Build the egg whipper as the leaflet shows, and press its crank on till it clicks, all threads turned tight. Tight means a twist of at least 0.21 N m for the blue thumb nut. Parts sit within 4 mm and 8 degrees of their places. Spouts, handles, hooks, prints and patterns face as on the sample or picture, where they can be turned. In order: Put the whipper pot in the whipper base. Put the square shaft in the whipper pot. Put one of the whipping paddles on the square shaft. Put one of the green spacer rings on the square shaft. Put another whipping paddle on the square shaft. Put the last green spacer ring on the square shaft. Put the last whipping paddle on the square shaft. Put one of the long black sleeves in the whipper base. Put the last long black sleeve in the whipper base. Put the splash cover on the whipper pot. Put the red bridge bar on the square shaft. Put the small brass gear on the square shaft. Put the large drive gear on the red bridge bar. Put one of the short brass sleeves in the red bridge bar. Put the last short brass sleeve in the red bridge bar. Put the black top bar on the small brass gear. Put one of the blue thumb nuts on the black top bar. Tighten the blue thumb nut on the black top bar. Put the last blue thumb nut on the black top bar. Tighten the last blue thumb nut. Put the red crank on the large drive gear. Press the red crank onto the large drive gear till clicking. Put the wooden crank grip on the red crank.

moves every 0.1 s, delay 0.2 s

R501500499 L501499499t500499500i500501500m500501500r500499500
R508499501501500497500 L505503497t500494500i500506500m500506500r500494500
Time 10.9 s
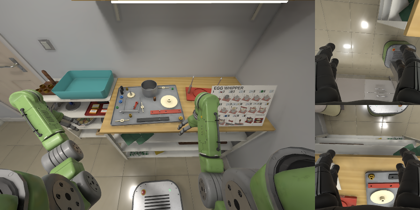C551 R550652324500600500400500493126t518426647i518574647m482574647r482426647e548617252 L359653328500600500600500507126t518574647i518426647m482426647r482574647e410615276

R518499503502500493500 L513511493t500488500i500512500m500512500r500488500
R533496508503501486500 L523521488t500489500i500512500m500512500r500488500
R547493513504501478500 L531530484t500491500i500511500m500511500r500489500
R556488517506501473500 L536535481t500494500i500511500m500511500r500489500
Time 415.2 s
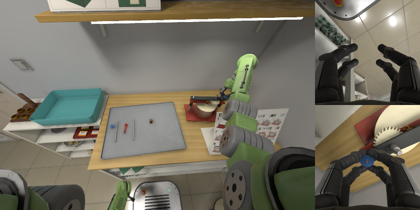C551 R616641382500600500424500565001t519491646i518508645m482507645r482493646e582595315 L433771249477597489455479413040t518528647i518472647m482472647r482528647e449647212

R498499499500563500500i500501500m500501500r500499500
R498499499500562500500m500501501
R497499499500562500500t500501500
R497498499500561500500m500502501e500496499
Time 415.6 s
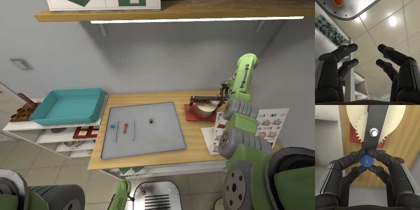C551 R616641382500600500503500600002t518490646i518508646m482508645r482492645e582593314 L433770249477597489455479413040t518528647i518472647m482472647r482528647e449647211

R497499499501561500500r500499501
R497499500501561500500i500501500
R497498500500562500500
R497499500500562500500e500492499
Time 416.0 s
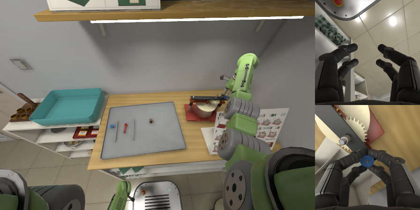C551 R616640382500600500579500561002t519490646i518509646m482509646r482492646e582591314 L433770249477597489455479413040t518528647i518472647m482472647r482528647e449647211

R498499500501561500500
R498499500501561500500e500493498
R498499500500562500500
R498499500500562500500e500491500
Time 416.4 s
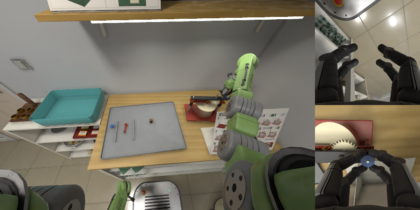C551 R616641382500600500598500478003t519491646i518510646m482510646r482492646e582588314 L433770249477597489455479413040t518528647i518472647m482472647r482528647e449647211

R499499499500557500500
R499499499500537500500t500499500i500499500
hold
hold
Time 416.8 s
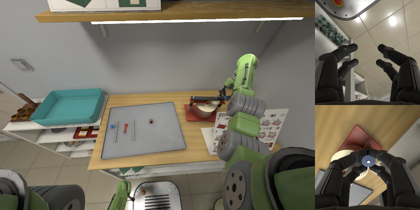C551 R616641382499600500557500418004t519490646i518510646m482511647r482492646e582585313 L433771249477597489455479413040t518528647i518472647m482472647r482528647e449647212

Ri500501501m500499500r500497501
Rt500497501i500503501m500502500r500494501
Rt500492500i500509500m500508499r500488500
Ri500510500m500509499r500489500
Ri500510500m500508500r500494500
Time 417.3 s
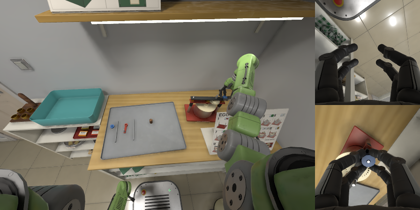C551 R616641382500600500555500417010t519487647i518512647m482513647r482487647e582584313 L433771249477597489455479413040t518528647i518472647m482472647r482528647e449647211

Ri500505500m500502500r500499500
Ri500499500m500499501
hold
Rr500501500
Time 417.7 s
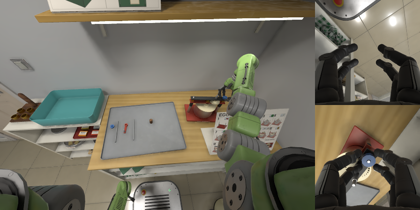C551 R616641382499600500555500417022t519482646i518520647m482519647r482481647e582585313 L433771249477597489455479413040t518528647i518472647m482472647r482528647e449647211

R499498499500497499500m500499500
R498498499500477500500
R498499499500454500500e500509500
R499499499501442500500
R499499498500440500500
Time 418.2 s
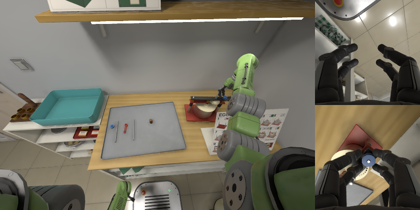C551 R616640382500600500579500438021t519482646i518518647m482518647r482482646e582586313 L433770249477597489455479413040t518528647i518472647m482472647r482528647e449647211

R499498499500439500500
R499499499500440500500e501510502 Le500500502
R499499499500440500500
R499499499500439500500
